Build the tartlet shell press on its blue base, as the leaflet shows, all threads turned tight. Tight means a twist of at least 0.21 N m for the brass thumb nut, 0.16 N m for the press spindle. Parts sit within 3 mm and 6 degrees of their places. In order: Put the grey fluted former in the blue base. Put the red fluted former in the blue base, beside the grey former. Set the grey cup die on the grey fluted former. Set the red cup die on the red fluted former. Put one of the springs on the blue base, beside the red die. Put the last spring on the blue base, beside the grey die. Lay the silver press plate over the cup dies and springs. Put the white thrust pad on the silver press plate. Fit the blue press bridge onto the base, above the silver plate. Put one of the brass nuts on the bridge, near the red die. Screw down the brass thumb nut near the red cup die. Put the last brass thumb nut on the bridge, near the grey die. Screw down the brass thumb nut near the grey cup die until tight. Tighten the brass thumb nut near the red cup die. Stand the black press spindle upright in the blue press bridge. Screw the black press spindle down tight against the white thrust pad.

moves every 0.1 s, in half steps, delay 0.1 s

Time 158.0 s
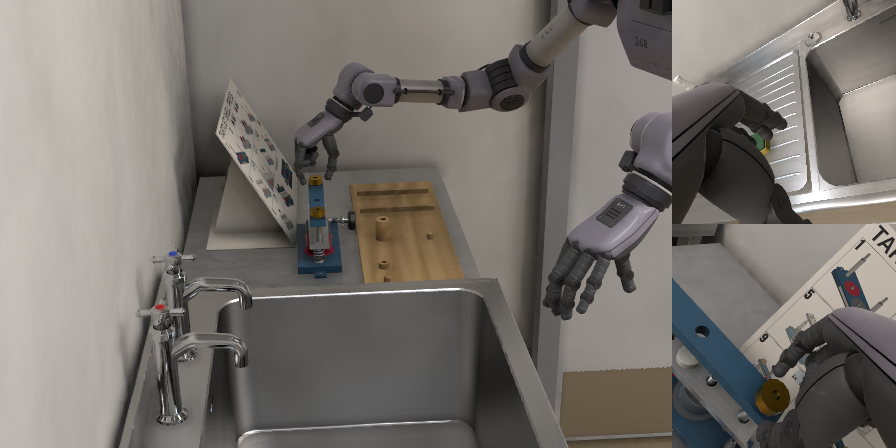C524 R483702767498600499405498469026t515518624i523575626m505544574r489540566l473538559e587660784 L578663548500600500593500538096t515512623i526395624m505394625r484394622l460398603e667656578

R517500514
R517500526
R512502530i500498499
R516502529i500495499
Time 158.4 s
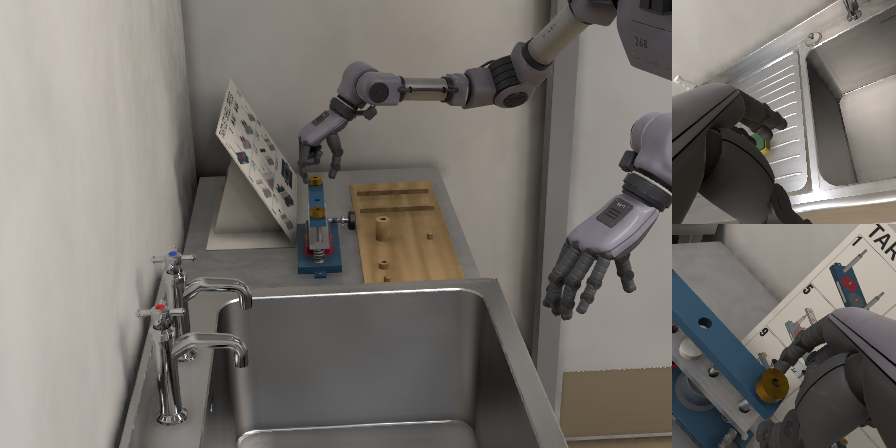C524 R485702770498600499405497469029t515518624i523580626m505544574r489540566l473538559e590657790 L578662548500600500593500538096t515512623i526395624m505394625r484394622l460398603e667656578

R525502523i500493499
R529502513i499490499
R531502498i499489499
R531502484i499492499
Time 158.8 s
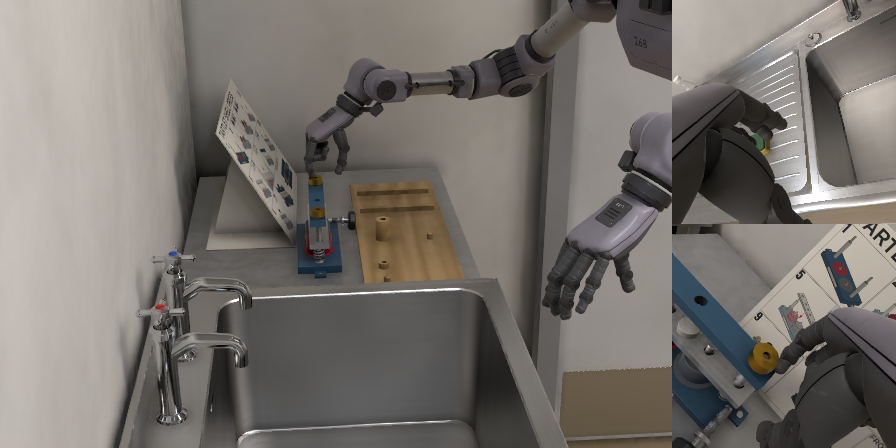C524 R490702775498600499405498470026t515518624i523575625m505544574r489540566l473538559e595655797 L578663548500600500593500537096t515512623i526395624m505394625r484394622l460398603e667656578

R530502476
R515502466i500501500
R496500459i501504501
R479498459
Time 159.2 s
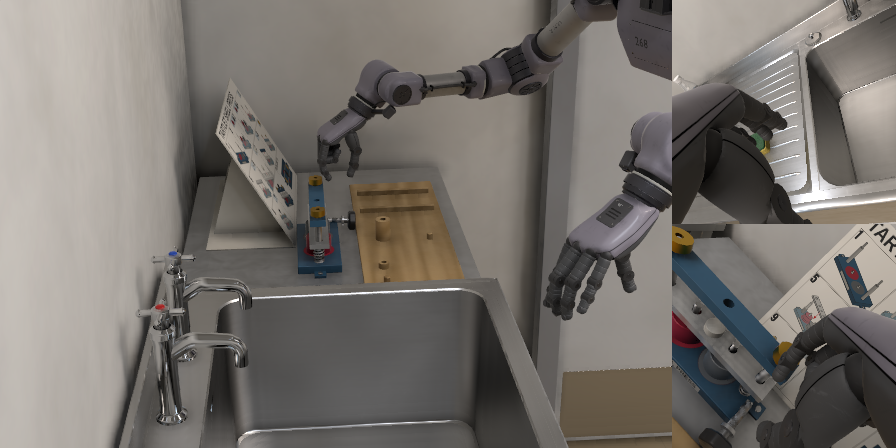C524 R495702769498600499405498469024t515518624i523570625m505544574r489540566l473538559e597658794 L578663548500600500593500538096t515512623i526395624m505394625r484394622l460398603e667656578

R468500467i500503500
R462500484
R462498501i500501500
R469498522
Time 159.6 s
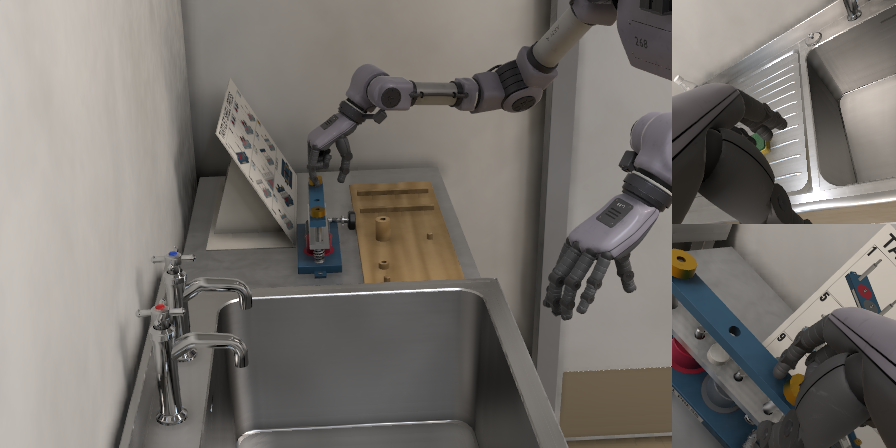C524 R488702763498600499405498469026t515518624i523574625m505544574r489540566l473538559e590661785 L578662548500600500593500538096t515512623i526395624m505394625r484394622l460398603e667656578

R475500529
R484500518
R493500498
R499502493
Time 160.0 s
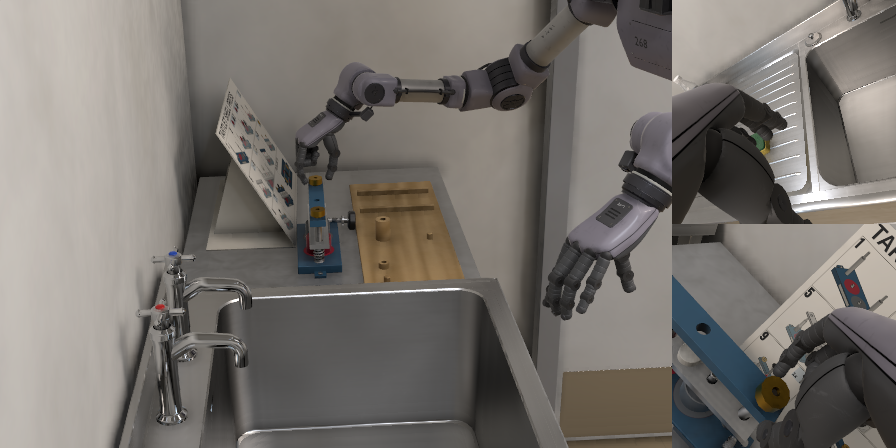C524 R483702767498600499405498469026t515518624i523575625m505544574r489540566l473538559e587660784 L578663548500600500593500538096t515512623i526395624m505394625r484394622l460398603e667656578

hold
hold
R497498500500486500500
R497498500501470499500
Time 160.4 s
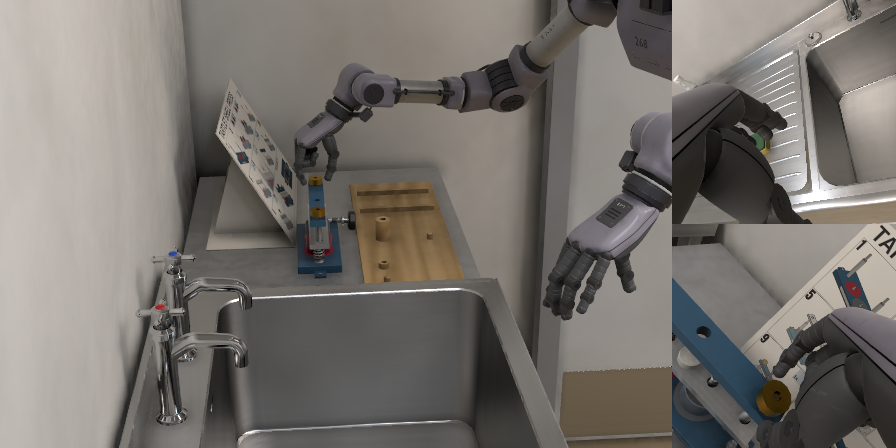C524 R483702766498600499405498468026t515518624i523575625m505544574r489540566l473538559e586659784 L578663548500600500593500538096t515512623i526395624m505394625r484394622l460398603e667656578

R497498503501452499500
R499500501500440500500
R499500499500440500500
R499498499500450500500
